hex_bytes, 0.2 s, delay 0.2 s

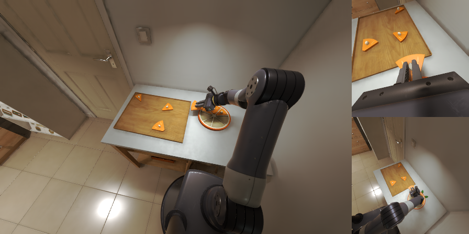R 146 600 530, -68 65 33, 33 -12 93, 11. Base. Camera 700, 0 81 58, 100 0 0

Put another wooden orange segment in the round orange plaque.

6D87A27B99447D378DFFF800800800
